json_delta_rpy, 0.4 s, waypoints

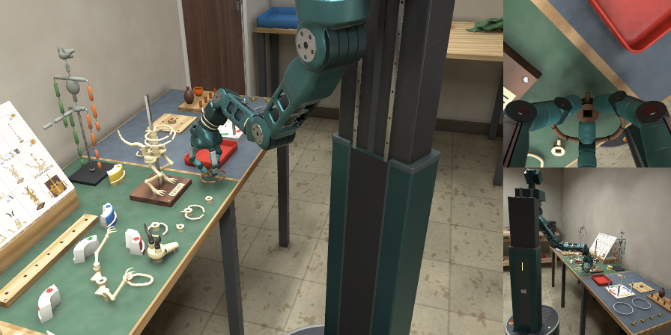R 43 -517 826, 0 1 -100, -72 69 1, 17, tips 0 -15 151, 14 8 151, -17 10 152. Base. Camera 753 608 1592, -53 -68 -50, -77 63 -4

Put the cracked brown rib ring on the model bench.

{"arm": {"position": {"x": 0.0, "y": 0.0, "z": -10.0}, "rotation": {"roll": -0.4, "pitch": 0.0, "yaw": -0.1}, "grip": 0.02, "thumb": {"thumb_x": 0.0, "thumb_y": 10.0, "thumb_z": -5.0}, "index": {"index_x": -14.0, "index_y": -5.0, "index_z": -7.0}, "middle": {"middle_x": 17.0, "middle_y": -9.0, "middle_z": -10.0}}, "base": {"forward": -0.1, "left": 0.0, "turn_left": 0.0}}
